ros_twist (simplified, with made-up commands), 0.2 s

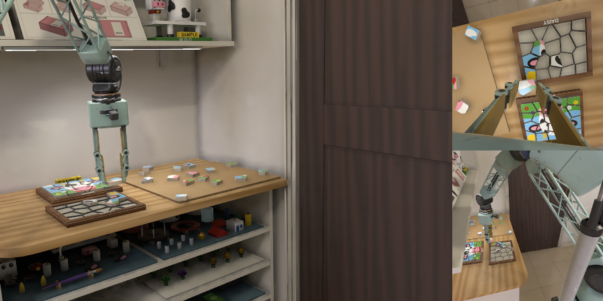R 659 493 81, 2 1 -100, -94 35 -1, 51. Base. Camera 10 -884 425, 62 76 -18, 77 -64 -3

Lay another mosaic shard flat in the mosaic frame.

twist: {linear: {x: -0.132, y: -0.088, z: 0.001}, angular: {x: 0.00, y: 0.00, z: 1.39}}
gripper: {position: 0.042}
cmd_vel: {linear: {x: 0.000, y: 0.000}, angular: {z: 0.00}}
